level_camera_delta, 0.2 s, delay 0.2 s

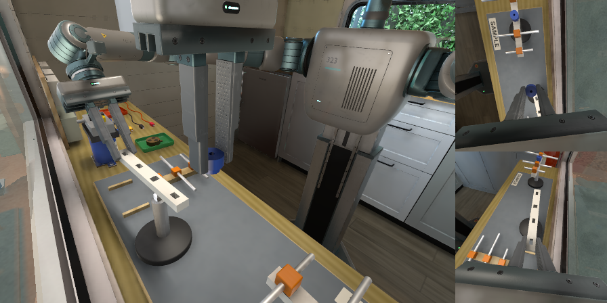R -217 250 420, 46 78 -43, -69 0 -73, 24. L -13 138 231, 0 100 0, -74 0 -67, 28. Base. Camera 436, 2 49 87, 100 -5 0

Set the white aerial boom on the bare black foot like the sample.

R501500499500500500477 L502500498500500500472 B500500500
